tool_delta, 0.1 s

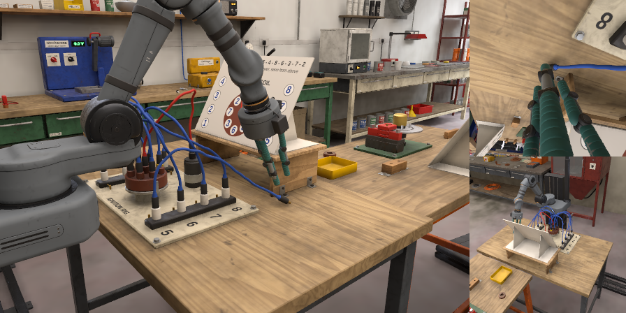R 109 337 958, 29 93 24, -93 33 -16, 33. Base. Camera 446, 0 29 96, 100 1 0

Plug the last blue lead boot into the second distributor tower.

R489498524502497505500
